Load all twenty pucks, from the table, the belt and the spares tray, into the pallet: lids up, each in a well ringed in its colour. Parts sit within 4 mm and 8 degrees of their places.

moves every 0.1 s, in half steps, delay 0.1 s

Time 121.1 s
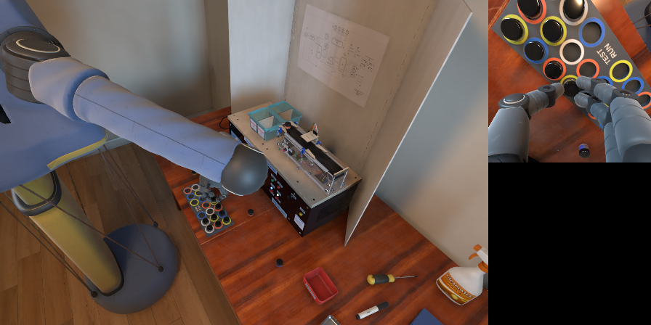C545 R465755449499600500404499527018t500479676i515520678m485519678e497612361

R498510500
R498508500
hold
R498498500
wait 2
R496498501
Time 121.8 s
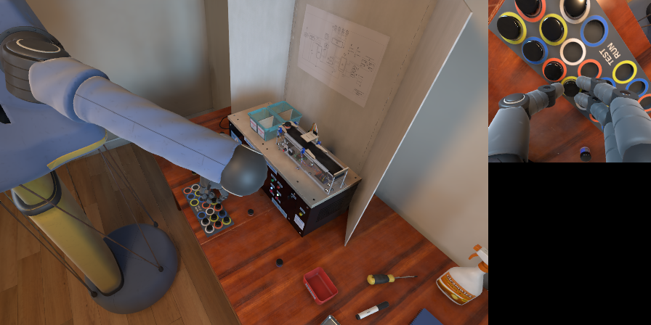C545 R465757449500600500404500527018t500479676i515520678m485519678e497613362

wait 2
Rt500505499i500496499m500496499
Rt500501500i500499500m500499500
Rt500499500i500501500m500501500
Rt500498500i500502500m500502500
R498498500t500496500i500503500m500503500
Rt500495500i500505500m500505500
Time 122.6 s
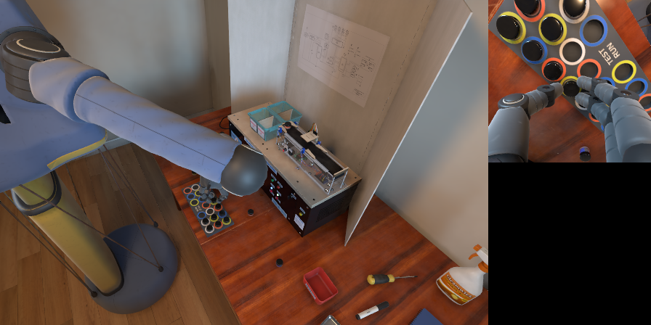C545 R465757449500600500404500527021t500478677i515521678m485521678e497613362

Rt500494500i500505500m500505500
Rt500495500
hold
Rt500498500
Rt500501500
hold
R496492501
R496476501
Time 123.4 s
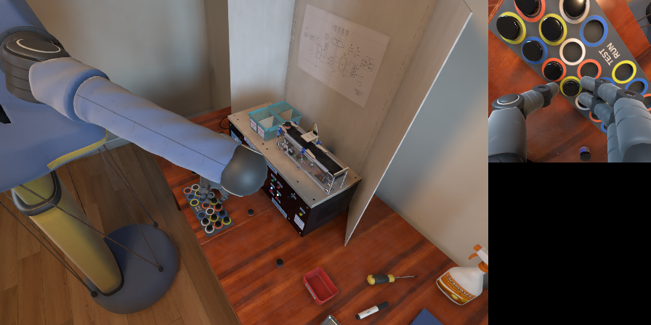C545 R465757449499600500404499527032t500472677i515526678m485526678e497613362

R497460512
R494452546
R492454580
R487470603e531506603
R486488611
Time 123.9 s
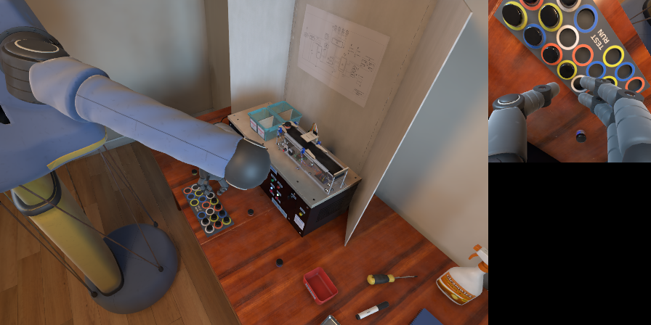C545 R464748457500600501404499527032t500472677i515526678m485526678e500611368

R485496615
R486498613
R486496613e512514616
R486496613500498498500
R487496615
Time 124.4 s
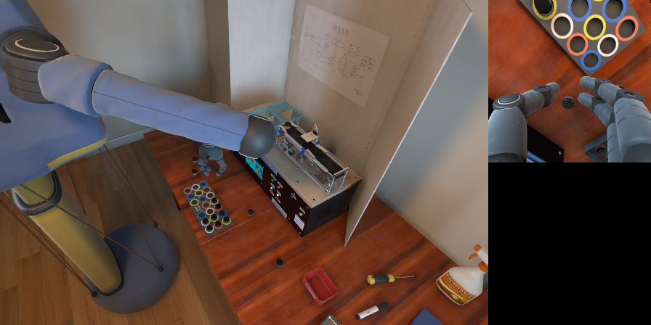C545 R462747487499600500404499527032t500472677i515526678m485526678e506616399

R486498613
R488496613
R486496611e489506603
R486496613
R486498613
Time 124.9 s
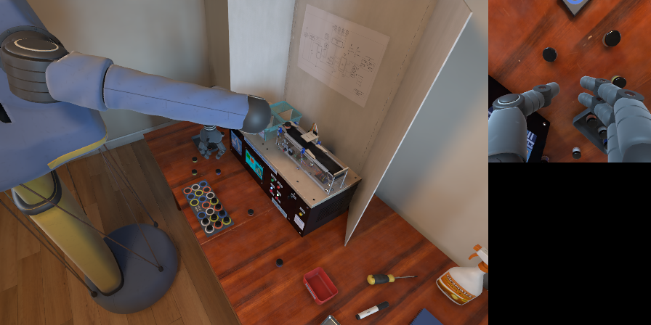C545 R459747517500600500403500526032t500472677i515526678m485526678e504619429

R488498613
R490496614
R496496614e470502595
R506496612e468498593
R522496610e469494583
